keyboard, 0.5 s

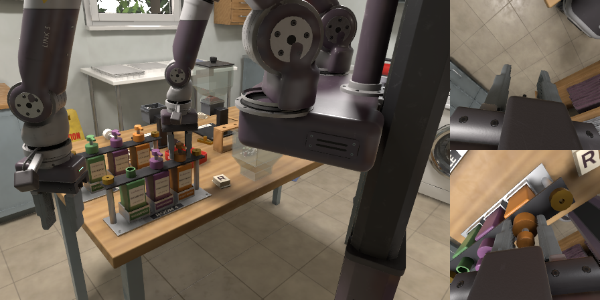R -114 375 824, 0 100 0, 97 0 24, 35. L -278 356 475, -1 100 0, 100 1 -6, 41. Base. Camera 521, 1 40 92, 100 -3 0

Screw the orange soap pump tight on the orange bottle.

R> r1 z15
